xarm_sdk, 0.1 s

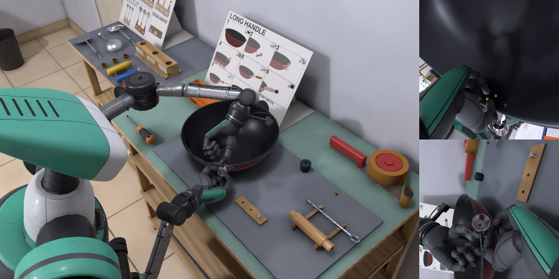R 500 130 81, 44 90 8, 76 -32 -57, 0, tips 18 36 107, 20 55 109, 7 45 62, -11 43 56, -22 42 51. L 498 130 86, -51 -78 -37, 47 -61 64, 4, tips 18 -33 107, 18 -61 108, 7 -43 73, -10 -40 65, -21 -39 59. Base. Camera 298 -659 952, 17 71 -68, 95 -30 -8
right.set_servo_cartesian([500.2, 129.5, 81.2, -81.7, -55.1, -32.8])
right.set_gripper_position(0)
right.move_thumb(18.4, 36.4, 106.6)
right.move_index(19.6, 54.7, 108.6)
right.move_middle(6.7, 45.4, 62.4)
right.move_ring(-10.6, 43.3, 56.0)
right.move_little(-21.9, 41.8, 51.2)
left.set_servo_cartesian([498.3, 129.8, 85.5, 120.2, 42.3, -11.8])
left.set_gripper_position(34)
left.move_thumb(17.6, -33.0, 106.6)
left.move_index(18.0, -60.6, 107.6)
left.move_middle(6.7, -43.2, 73.1)
left.move_ring(-9.7, -40.1, 64.6)
left.move_little(-21.5, -38.8, 58.8)
base.move(0.0, 0.0, 0.0)

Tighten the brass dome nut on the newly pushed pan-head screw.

right.set_servo_cartesian([500.3, 130.0, 81.1, -81.7, -55.1, -32.7])
right.set_gripper_position(3)
right.move_thumb(19.5, 44.9, 102.0)
right.move_index(20.6, 45.8, 103.3)
right.move_ring(-10.3, 43.1, 56.0)
right.move_little(-21.9, 41.7, 51.6)
left.set_servo_cartesian([498.4, 129.7, 85.5, 120.1, 42.3, -11.9])
left.set_gripper_position(0)
left.move_thumb(17.6, -37.7, 105.8)
left.move_index(19.0, -55.7, 107.6)
left.move_middle(6.6, -43.1, 74.4)
left.move_ring(-9.7, -40.6, 65.7)
left.move_little(-21.4, -38.8, 59.4)
base.move(0.1, 0.0, 0.0)
